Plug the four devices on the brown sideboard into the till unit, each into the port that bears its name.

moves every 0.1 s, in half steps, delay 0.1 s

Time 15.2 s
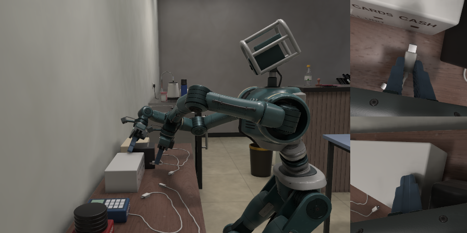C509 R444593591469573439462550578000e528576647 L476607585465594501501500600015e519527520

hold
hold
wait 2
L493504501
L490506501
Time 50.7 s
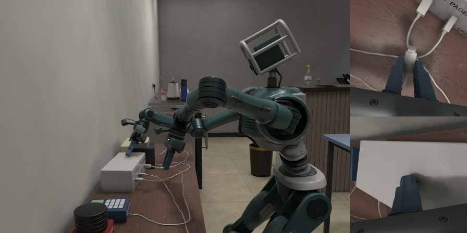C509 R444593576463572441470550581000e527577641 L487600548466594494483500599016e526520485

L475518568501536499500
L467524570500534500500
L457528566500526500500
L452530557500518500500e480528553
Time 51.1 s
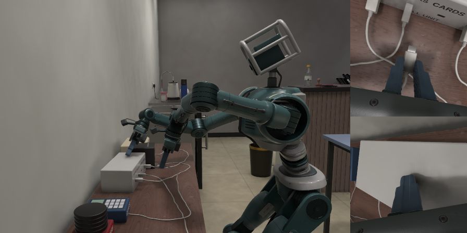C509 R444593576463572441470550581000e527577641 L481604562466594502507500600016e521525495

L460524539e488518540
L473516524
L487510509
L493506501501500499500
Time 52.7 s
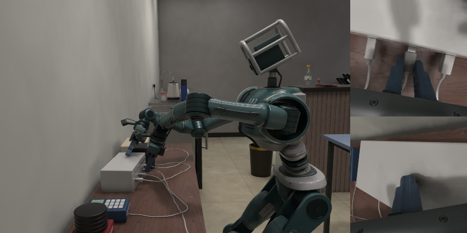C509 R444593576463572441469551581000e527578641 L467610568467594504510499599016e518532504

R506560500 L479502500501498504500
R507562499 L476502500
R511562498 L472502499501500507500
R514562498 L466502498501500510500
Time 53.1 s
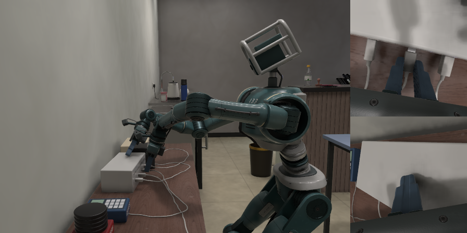C509 R444593576461570441468550581000e528579642 L466610569467594504510499599016e518533505

R516562497 L462502499
R519562497 L458500498501500510500
L453500496502500511500
L452500497502498514500
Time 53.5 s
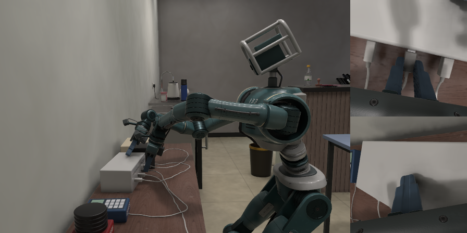C509 R444593576459570441469550581000e528579642 L465610569466594504511499599016e518533505

hold
L460500498
hold
L466500498502500509500
hold
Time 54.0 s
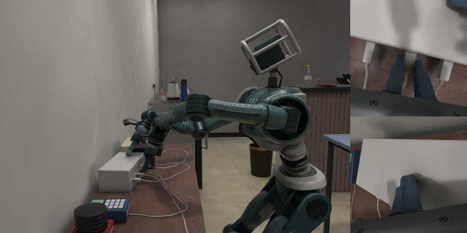C509 R444593576458570442469549581000e529580643 L464610569464593504510499599016e517533506

hold
R517558495 L473500497501502507500
R514552495 L482500498500502503500
R511548498 L490500498500502500500
R509544498 L496500498500502500500
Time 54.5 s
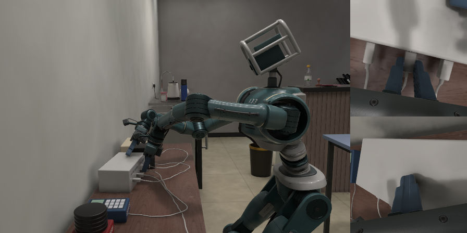C509 R444593576460570441469550581000e528579642 L464610569465594505512499599016e517533505

R507540499 L499500499501502499500
R507538499 L501502499500502497500
hold
hold
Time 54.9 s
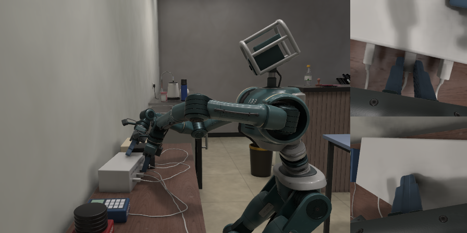C509 R444593576462572442470550581000e528578642 L464610568466594506513499599016e517534504

R510544499 L494502500499500501500
R513550499 L484500501500500503500
R517558498 L477500502500500506500
R521564497 L470500500
R524570497 L465500500501500510500
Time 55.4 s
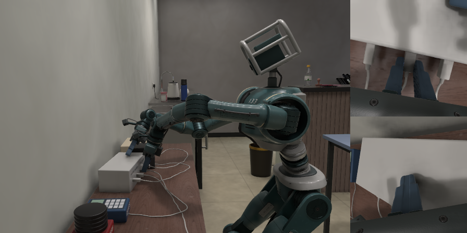C509 R444593576460570441469550581000e529579643 L464610568466594505513500599016e517534505

R526576496 L460500501
R526578496 L459500499502500511500
hold
hold
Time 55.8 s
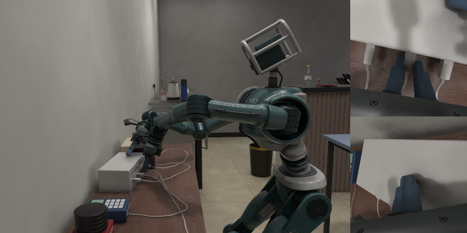C509 R444593576457568441468550581000e529581643 L463610568466594505514500599016e517534506

R493508501499500499510 L493506501500500500500
R493508501500500497505
R494508503502500496500
hold
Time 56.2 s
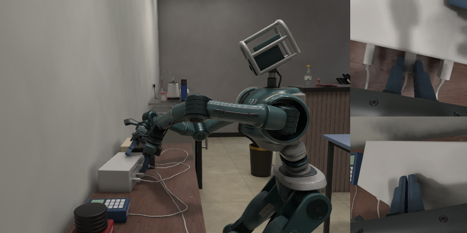C509 R443593577456567440467550580000e530581644 L463610569466594505513500599016e517534506

hold
L497506500499500499512
hold
L500506500
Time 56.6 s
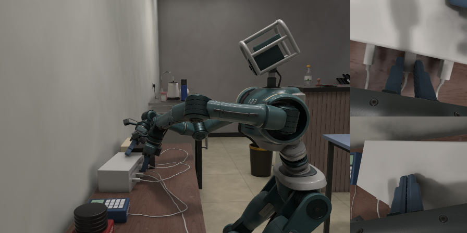C509 R443593577457568441468550580000e529581644 L463610569466594504513500599021e517534506

hold
L500500500
R501500499 L503492500
R501490499501500499536 L509478498500500500508
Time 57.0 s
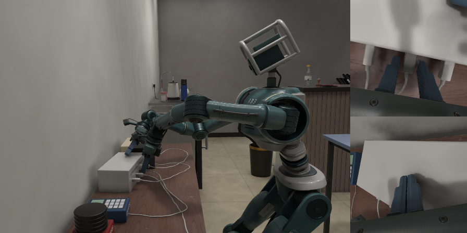C509 R443593577457568441468550580000e529581643 L463610569467594504513500599028e517534506

R501466499 L522456494
R503444500 L534436490
R512438511 L552430483
R522446521 L567432472
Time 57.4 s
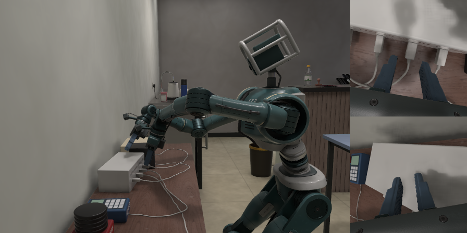C509 R444584577457568441468550581025e528578643 L468600567466594504513500599036e519528502

R535460536 L573442467
R546474548 L567454470
R548488551 L549472477e522470467
R547492546 L532484485
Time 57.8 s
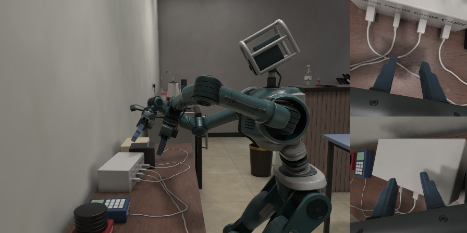C509 R453576587457568441468549581036e532578654 L484587560466594504513500599036e525516489

R536496534 L516494494
R523498522 L506498497
R509500510
hold
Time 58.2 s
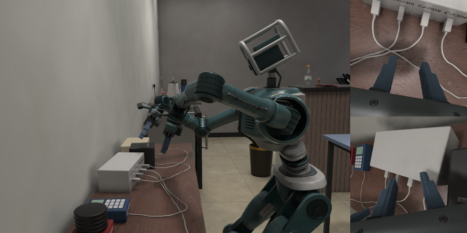C509 R459575592457568441468550581036e535580659 L486586559467594504513500599036e526515488

hold
hold
hold
hold
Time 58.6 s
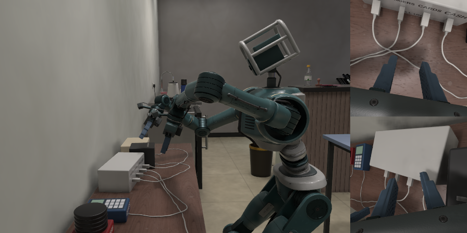C509 R459575592457568441468550581036e535579659 L486586559467594504513500599036e526515488

L501500501
hold
hold
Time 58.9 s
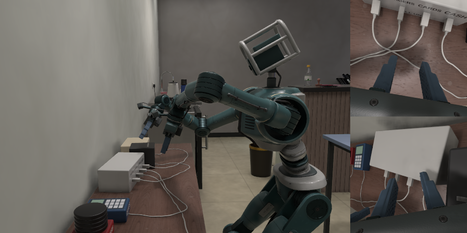C509 R459575592457568441468550581036e535579659 L486586559467594504513500599036e526515488

hold
hold
hold
hold
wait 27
done
